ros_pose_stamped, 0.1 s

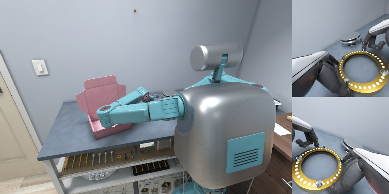R 461 60 19, 11 34 -94, 96 -27 1, 54, tips 13 0 125, 14 93 125, 6 44 69. L 492 179 20, -8 -34 -94, -97 26 -1, 55, tips 13 1 124, 14 -95 126, 6 -43 75. Base. Camera -433 491 644, 85 -23 -48, -26 -96 -1
right_pose: {position: {x: 0.4605, y: 0.0600, z: 0.0193}, orientation: {x: -0.783, y: -0.595, z: -0.147, w: 0.104}}
right_gripper: {position: 0.0537}
right_thumb: {thumb_x: 0.0127, thumb_y: -0.0005, thumb_z: 0.1246}
right_index: {index_x: 0.0142, index_y: 0.0929, index_z: 0.1255}
right_middle: {middle_x: 0.0061, middle_y: 0.0436, middle_z: 0.0690}
left_pose: {position: {x: 0.4925, y: 0.1792, z: 0.0201}, orientation: {x: 0.599, y: -0.781, z: 0.113, w: 0.140}}
left_gripper: {position: 0.0551}
left_thumb: {thumb_x: 0.0130, thumb_y: 0.0010, thumb_z: 0.1245}
left_index: {index_x: 0.0144, index_y: -0.0948, index_z: 0.1257}
left_middle: {middle_x: 0.0060, middle_y: -0.0434, middle_z: 0.0745}
base: {forward: 0.0000, left: 0.0000, turn_left: 0.000}

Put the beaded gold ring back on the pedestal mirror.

right_pose: {position: {x: 0.4598, y: 0.0614, z: 0.0313}, orientation: {x: -0.783, y: -0.595, z: -0.150, w: 0.107}}
right_gripper: {position: 0.0390}
right_thumb: {thumb_x: 0.0157, thumb_y: 0.0055, thumb_z: 0.1256}
right_index: {index_x: 0.0152, index_y: 0.0869, index_z: 0.1265}
right_middle: {middle_x: 0.0061, middle_y: 0.0436, middle_z: 0.0669}
left_pose: {position: {x: 0.4919, y: 0.1771, z: 0.0321}, orientation: {x: 0.595, y: -0.783, z: 0.115, w: 0.144}}
left_gripper: {position: 0.0380}
left_thumb: {thumb_x: 0.0150, thumb_y: -0.0120, thumb_z: 0.1255}
left_index: {index_x: 0.0154, index_y: -0.0808, index_z: 0.1267}
left_middle: {middle_x: 0.0060, middle_y: -0.0433, middle_z: 0.0717}
